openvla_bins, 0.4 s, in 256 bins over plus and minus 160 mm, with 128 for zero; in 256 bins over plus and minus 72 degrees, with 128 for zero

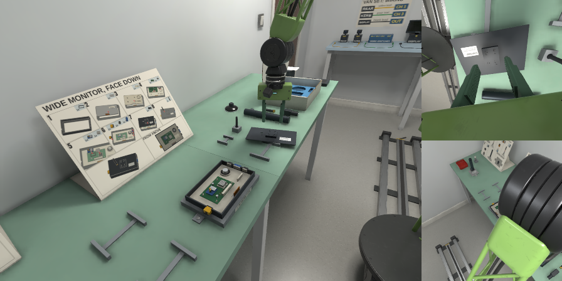R 230 -72 802, 6 89 45, -96 -7 27, 50. Base. Camera 1246, -8 -85 -52

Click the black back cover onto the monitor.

132 141 139 128 134 132 123 128 128 128
